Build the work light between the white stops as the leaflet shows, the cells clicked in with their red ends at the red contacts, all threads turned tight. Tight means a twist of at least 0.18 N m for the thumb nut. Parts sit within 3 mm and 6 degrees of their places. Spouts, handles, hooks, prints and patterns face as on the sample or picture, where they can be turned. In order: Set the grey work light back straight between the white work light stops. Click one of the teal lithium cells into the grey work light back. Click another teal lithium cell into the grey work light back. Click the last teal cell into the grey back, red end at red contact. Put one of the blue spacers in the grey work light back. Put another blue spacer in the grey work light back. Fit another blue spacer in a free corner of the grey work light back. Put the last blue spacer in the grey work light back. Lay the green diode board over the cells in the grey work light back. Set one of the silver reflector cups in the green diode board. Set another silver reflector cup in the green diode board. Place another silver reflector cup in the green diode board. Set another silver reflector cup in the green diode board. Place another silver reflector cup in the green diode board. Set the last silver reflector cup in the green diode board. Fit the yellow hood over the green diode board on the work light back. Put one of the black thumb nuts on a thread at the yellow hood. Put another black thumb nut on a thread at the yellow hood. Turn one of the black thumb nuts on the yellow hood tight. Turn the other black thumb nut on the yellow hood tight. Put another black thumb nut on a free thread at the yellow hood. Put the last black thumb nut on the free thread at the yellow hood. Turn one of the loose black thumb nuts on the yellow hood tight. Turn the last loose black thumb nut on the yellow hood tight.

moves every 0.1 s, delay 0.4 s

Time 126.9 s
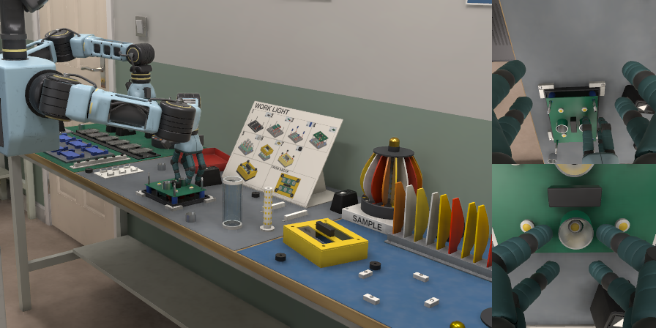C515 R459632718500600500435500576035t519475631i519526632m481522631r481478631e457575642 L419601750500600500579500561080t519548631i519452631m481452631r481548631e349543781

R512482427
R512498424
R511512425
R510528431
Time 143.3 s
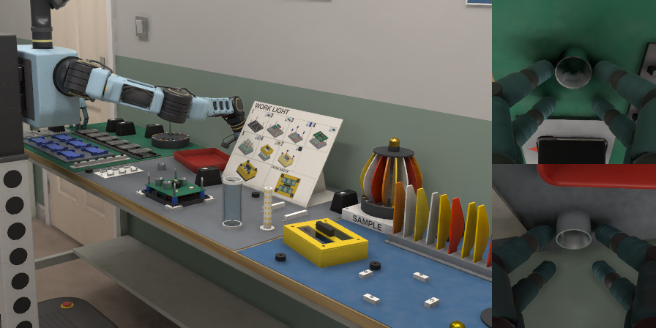C515 R511641803541588522452500588034t519476631i519525631m481525631r481475631e447581726 L317643941499600500567500425033t519524631i519475631m481475631r481525631e282566876

Rt500499500i500502500m500498501r500503501 Lt500501500i500499500m500502501r500497501
Rt500501499i500498499m500500501r500501500 Lm500503501r500496501
Rt500507498i500490497m500493497r500507497 Lm500504500r500497500
Rt500512496i500482494m500486494r500514494 Lt500498499i500503499m500502499r500498499
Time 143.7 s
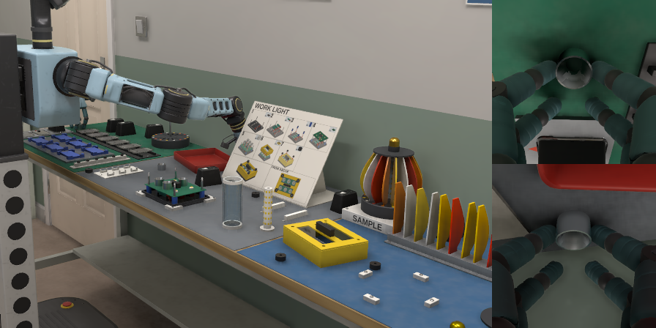C515 R510641803541588523452500588025t519479631i519521631m481518630r481482630e447581726 L317643941499600500567500425025t519520631i519479631m481481630r481518630e282566876

R499498499t500513495i500479492m500483492r500517492 L499497499t500492498i500511497m500508497r500491496
R497492499t500512496r500512495 L499491499t500488496i500518494m500515494r500485493
R494484500t500512496m500492497 L500483498t500487496i500520493m500516493r500484493
R487475502m500493497 L505473490500503500500i500520493
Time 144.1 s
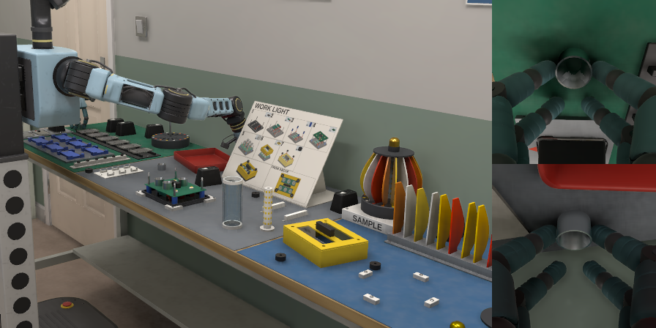C515 R511641803541588522452500588024t519480631i519520631m481514630r481487630e447581726 L317643941499600500567500425027t519521631i519478631m481484631r481515631e282566876

R478469504i500479492 L511464480500506500500
R464468503 L519458467500511500500m500508496
R452468498 L526455456500515500500
R444467487500499500500 L531455448499518500500
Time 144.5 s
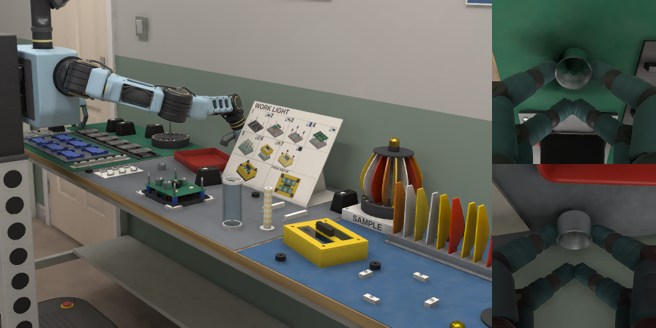C515 R509638803541588522452500588022t519481630i519520631m481506627r481494627e448580725 L317640941499600500567500425023t519519630i519480630m481493627r481505627e282565876

R439467477500497500500 L534457444499519500500
R433469475500489501500 L537464440499521500500
R428473481499479501500 L539472437499522500500
R423481496499464501500 L540482436499523500500
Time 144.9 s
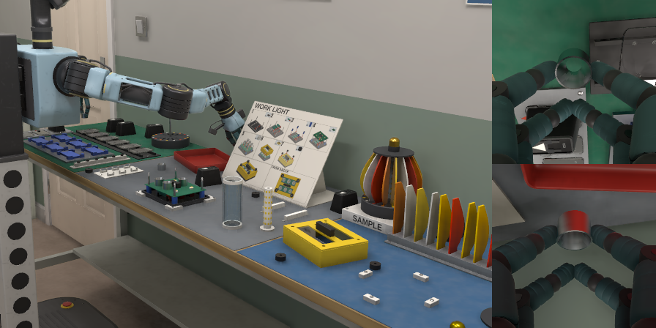C515 R498627804542588523452500588022t519481630i519520631m481506627r481494627e448577720 L324627931500600500557501418023t519519630i519480631m481493627r481505627e275563873

R420487510499452501500e496492481 L541490435499523500500
R418492521499443501500 L542496434499523500500
R418494526499438501500 L543499434499523500500
R417496528500435501500 L543500433499523499500
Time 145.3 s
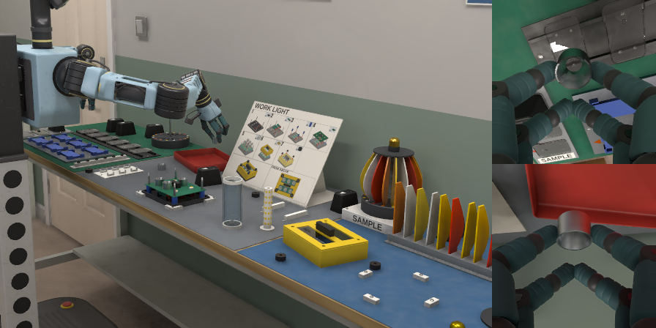C515 R476617797539588529440500580022t519481630i519520631m481506627r481494627e448574707 L337616912499600501536501407023t519519630i519480631m481493627r481505627e272562871

R417496528500434501500 L543500433499524499500
R418496527500435501500 L543500433498524499500
R422496525500438501500 L543500433498524500500
R434496521501447501500 L544500433499523500500e554485510
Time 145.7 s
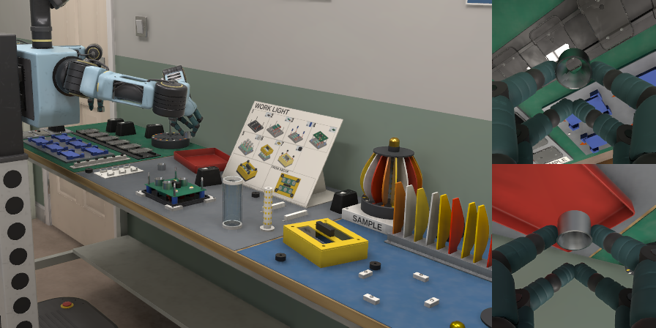C515 R449615804515588544405501530022t519481630i519520631m481506627r481494627e447572703 L351614892499600501511501401023t519519630i519480631m481493627r481505627e276561873

R448497516501459502500e502504538 L544500433499523500500
R467498508501474501500e501500524 L543499434499523499500
R483498503 L541499436499522499500
L535500445499519499500
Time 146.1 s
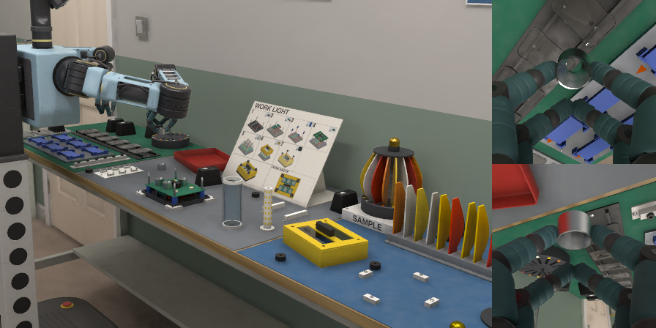C515 R423614812483589542408501461022t519481630i519520631m481506627r481494627e449574713 L366614871500600501484501401023t519519630i519480631m481493627r481505627e288561878

L527500457499515500500
L516500473
R499500500500500501500 L508500486
hold
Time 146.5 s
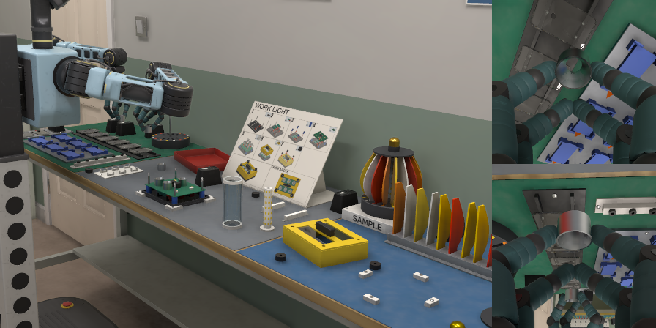C515 R412613815471589536423501436022t519481630i519520631m481506627r481494627e449575722 L380614851500600501460501408023t519519630i519480631m481493627r481505627e307556880

hold
hold
hold
B499498500
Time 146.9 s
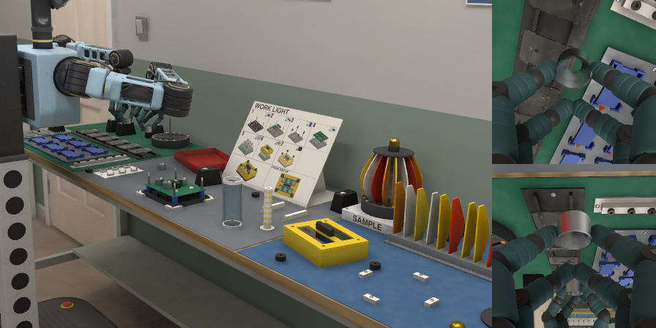C515 R412613815470588536424500435022t519481630i519520631m481506627r481494627e449575722 L386614842500600500451500413023t519519630i519480631m481493627r481505627e319555878

B498492500
B496484500
B493476500
B491468500
B489460501
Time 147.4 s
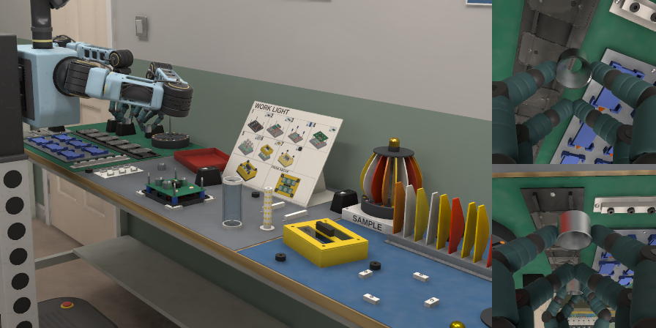C515 R412613815470588536424500435022t519481630i519520631m481506627r481494627e449575722 L386614842500600500451500413023t519519630i519480631m481493627r481505627e319555878

B487453501
B485448501
B484443500
B483439500
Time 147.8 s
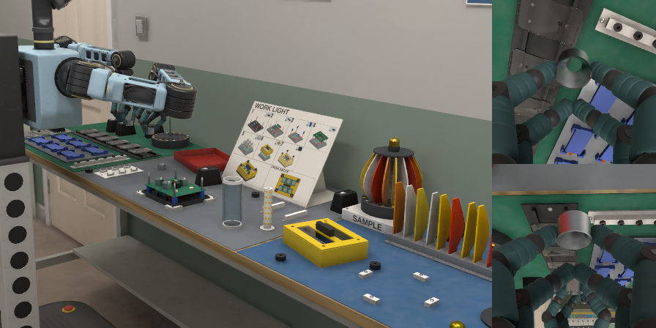C515 R416613806470588536424500435022t519481630i519520631m481506627r481494627e453575712 L390614833500600500451500413023t519519630i519480631m481493627r481505627e324555869

B482436501
B482434501
B482433501
B481434500
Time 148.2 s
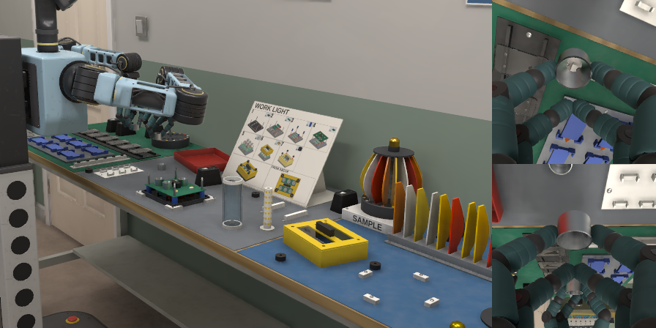C515 R425613784470588536424500435022t519481630i519520631m481506627r481494627e463575691 L400614811500600500451500413023t519519630i519480631m481493627r481505627e333555848

B481435500
B482437500
B484441501
B485445501
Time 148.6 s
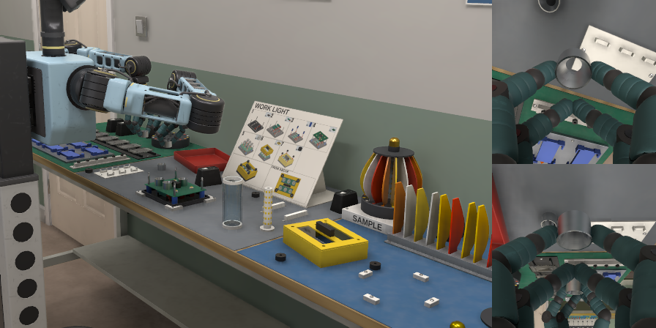C515 R438613757470588536424500435022t519481630i519520631m481506627r481494627e476575665 L412614784500600500451500413023t519519630i519480631m481493627r481505627e345555820

B486450501
B488457500
B490464500
B492471500
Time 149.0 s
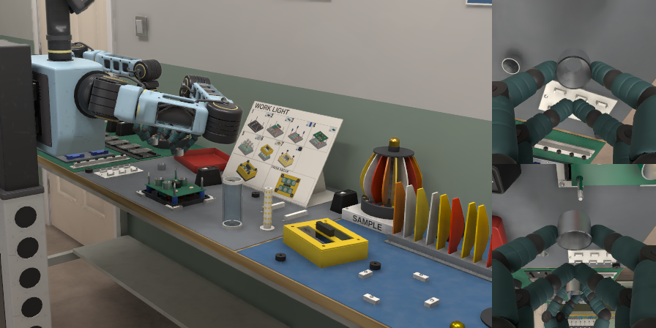C515 R450613731469588536424500435022t519481630i519520631m481506627r481494627e487575639 L424614758500600500451500413023t519519630i519480631m481493627r481505627e357555794

B494479501
B496487500
hold
hold
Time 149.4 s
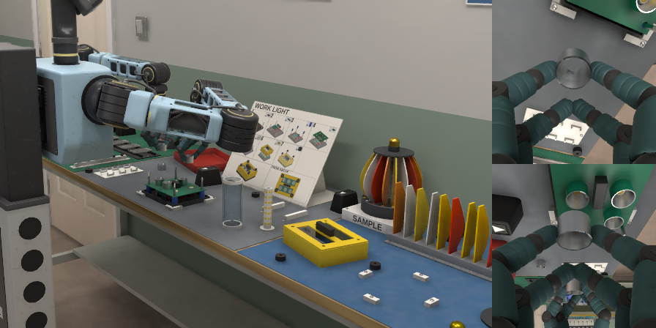C515 R458613712469588536424500435022t519481630i519520631m481506627r481494627e496575620 L433614739500600500451500413023t519519630i519480631m481493627r481505627e365555776

hold
hold
hold
R501500496 L501500497
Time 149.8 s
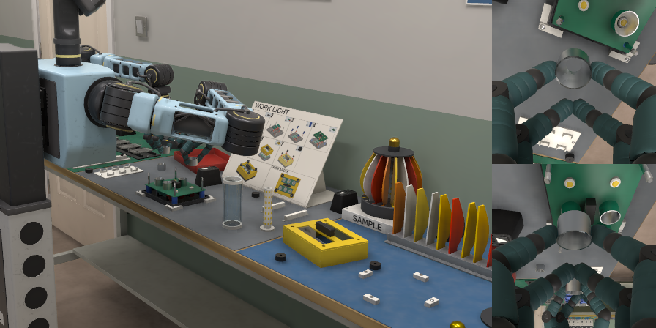C515 R461613706469588536424500435022t519481630i519520631m481506627r481494627e499575614 L435614733500600500452500413023t519519630i519480631m481493627r481505627e368555770

R507505488 L506502492
R515511478 L512507485
R520514470 L518519478
R521514469 L521529474
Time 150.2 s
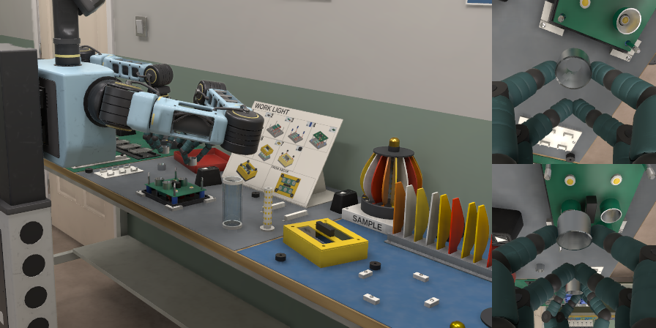C515 R461613707469588536424500435022t519481630i519520631m481506627r481494627e499575615 L435614734500600500451500413023t519519630i519480631m481493627r481505627e368555770

R515511477 L518532477
L513529484
L506519491500501499500
L502510496
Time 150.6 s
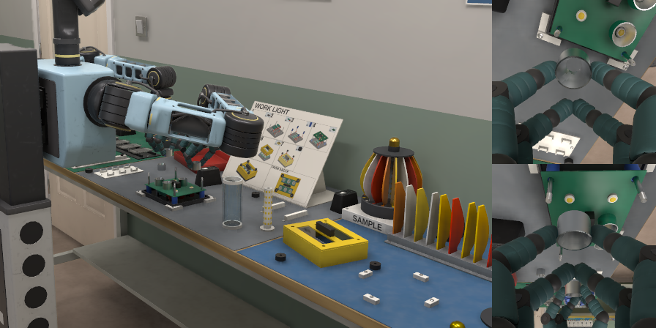C515 R465616702470588536424500435022t519481630i519520631m481506627r481494627e498576608 L438617730500600500452500413023t519519630i519480631m481493627r481505627e373556769

hold
hold
Li500520491
hold
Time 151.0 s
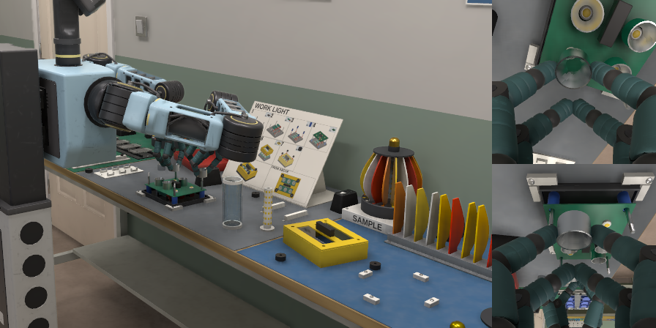C515 R469619696469588536424500435022t519481630i519520631m481506627r481494627e497576601 L444626724499600500451500413023t519519630i519480631m481493627r481505627e381560766

hold
hold
L498500501
R498499500
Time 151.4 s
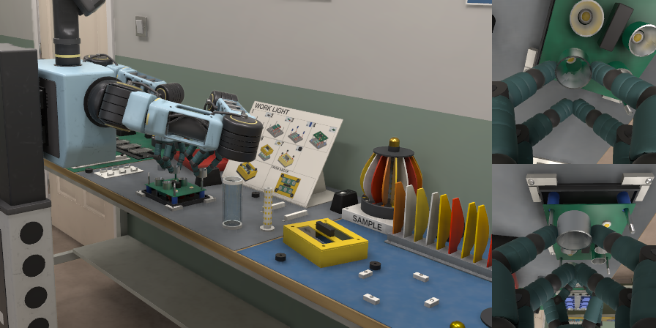C515 R469619696469588536424500435022t519481630i519520631m481506627r481494627e497576601 L444627724500600500451500413022t519519630i519480631m481493627r481505627e381561766

hold
hold
R499500500
hold
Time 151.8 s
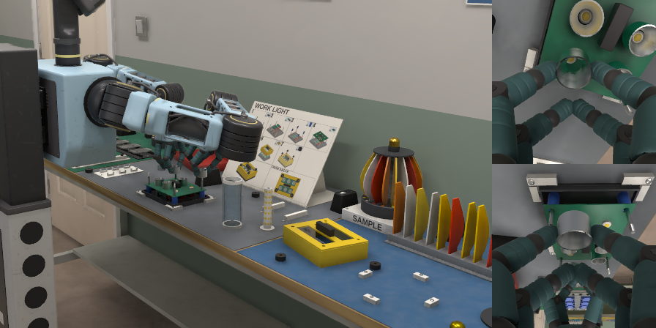C515 R469619696469588536424500435022t519481630i519520631m481506627r481494627e497576601 L444627724500600500451500413022t519519630i519481630m481493627r481505627e381561766

hold
L498502501
L498504503
L498505504
L498505503
L498508502
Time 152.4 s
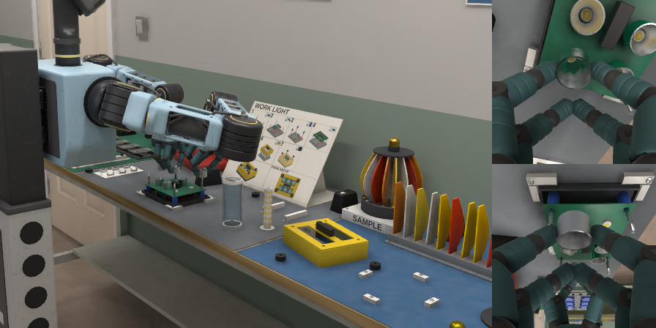C515 R469619696469588536424500435022t519481630i519520631m481506627r481494627e498576601 L444627724500600500451500413022t519519630i519481630m481493627r481505627e381561766

L499511501
L499512500
L499511500
L499509499
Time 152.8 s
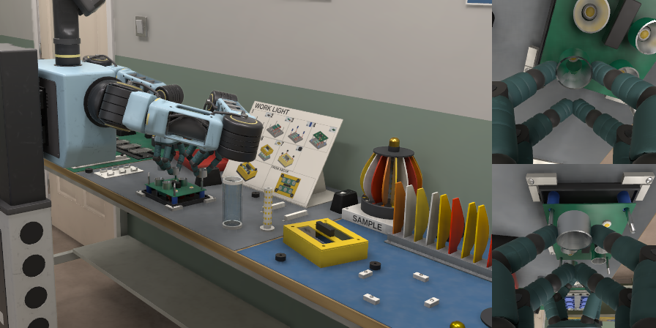C515 R469619696469588536424500435022t519481630i519520631m481506627r481494627e498576601 L444629725500600500451500413022t519519630i519481630m481493627r481505627e380562767

L499507500
L499505500
L499504500
hold
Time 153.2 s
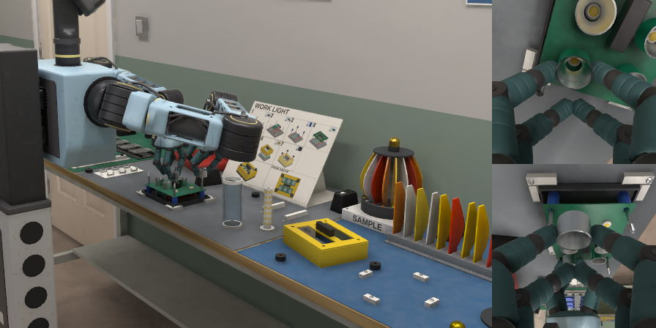C515 R469619696469588536424500435022t519481630i519520631m481506627r481494627e498576601 L443633726500600500451500413022t519519630i519481630m481493627r481505627e380563766

hold
hold
Lt500491497i500515495m500506497r500494497
Lt500497499i500505498m500502499r500498499
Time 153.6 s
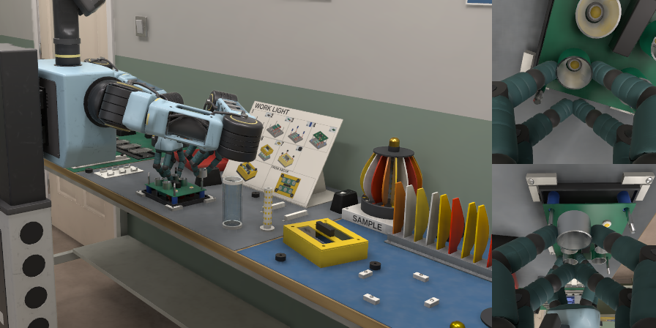C515 R469619696469588536424500435022t519481630i519520631m481506627r481494627e498576601 L443635726500600500451500413022t519519630i519481630m481493627r481505627e380564766

Lt500501500i500499500m500499500r500501500
Lt500503500i500497500m500497500r500503500
Lt500505500i500496500m500495500r500505500
L499499499t500506500i500494500m500488502r500514502
L499492499t500503500i500496500m500487503r500515503
R499497500t500511497i500478491 L498485501i500499501m500489503r500513503
R497487503 L496476510500499500500
R493476509 L493471521500498500500m500496501r500504501
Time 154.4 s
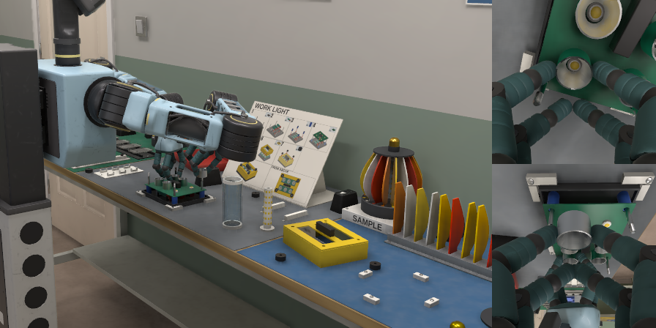C515 R469619696469588536424500435022t519481630i519520631m481506627r481494627e498576601 L443635726500600500451500413029t519523630i519478630m481490628r481508627e380564766

R486471521 L488471539500496500500
R479475531 L483474556500495500500
R478502532 L479482567500494500500r500501500e457491510
R481530528 L478488572501494500500
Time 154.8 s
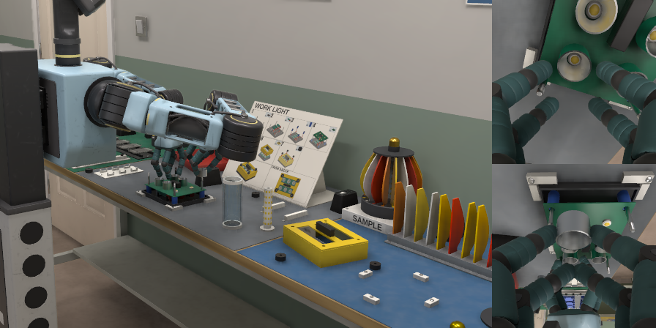C515 R469618696469588536424500435022t519480631i519519631m481506627r481494627e498575602 L443631726500600500451500413035t519526631i519474631m481477631r481522630e379563767

R487543519e496518519 L478494572501493500500
R491540511e496514511 L478496572501493500500
R495527504 L478499573501493500500
L478502572501494500500
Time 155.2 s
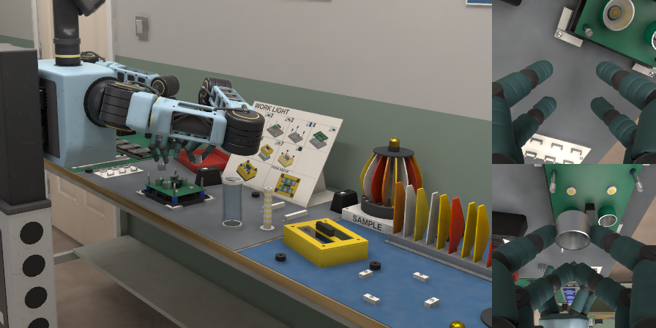C515 R463611705469588535424500435022t519480631i519519631m481506627r481494627e499574612 L438623742500600500455500411035t519526631i519475631m481476631r481524631e368559770

L479512568501494501500
L481522561501495501500
L487529544
R500500499 L492531526501498500500
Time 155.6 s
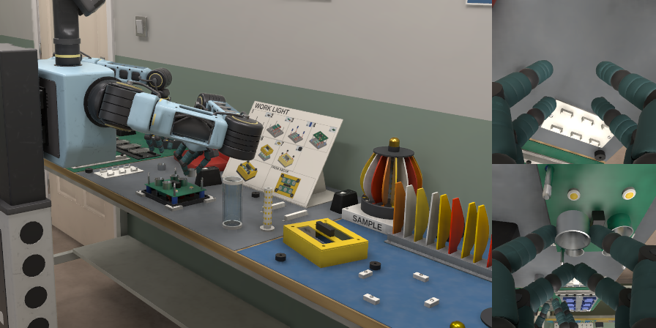C515 R460623710469588535424500435022t519480631i519519631m481506627r481494627e498579617 L431621766501600500462500407035t519526631i519475631m481476631r481525631e355558771

L496522511
hold
hold
L500501499
